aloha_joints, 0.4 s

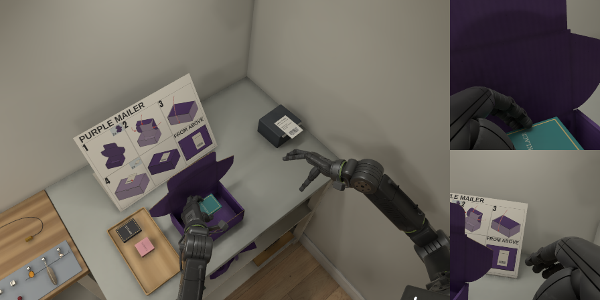R joints 15 42 -6 121 51 -58 41, 533 -202 221, 26 59 -77, 96 -7 28, 81, tips 13 -10 103, 18 89 104, 3 90 105, -11 90 102, -24 88 86. L joints 30 22 -36 96 21 -52 57, 609 54 108, 23 -54 -81, -97 -13 -19, 47, tips 14 -11 104, 20 -67 105, 5 -72 106, -8 -35 47, -18 -35 43. Torso joints 761. Base. Camera 202 247 1101, 47 -30 -83, -50 -86 2
[0.528, 0.381, -0.631, 1.681, 0.368, -0.899, 1.002, 0.58, 0.014, -0.011, 0.104, 0.020, -0.067, 0.105, 0.005, -0.072, 0.106, -0.008, -0.035, 0.047, -0.018, -0.035, 0.043, 0.258, 0.729, -0.109, 2.114, 0.891, -1.018, 0.718, 1.00, 0.013, -0.010, 0.103, 0.018, 0.089, 0.104, 0.003, 0.090, 0.105, -0.011, 0.090, 0.102, -0.024, 0.088, 0.086, 0.761, 0.000, 0.000, 0.000]

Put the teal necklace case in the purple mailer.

[0.572, 0.289, -0.696, 1.409, 0.463, -0.848, 0.972, 0.39, 0.013, -0.030, 0.101, 0.019, -0.061, 0.105, 0.005, -0.059, 0.103, -0.008, -0.035, 0.047, -0.018, -0.035, 0.043, 0.259, 0.730, -0.109, 2.115, 0.894, -1.020, 0.719, 1.00, 0.013, -0.010, 0.103, 0.018, 0.089, 0.104, 0.003, 0.090, 0.105, -0.011, 0.090, 0.102, -0.024, 0.088, 0.086, 0.760, 0.000, 0.000, 0.000]
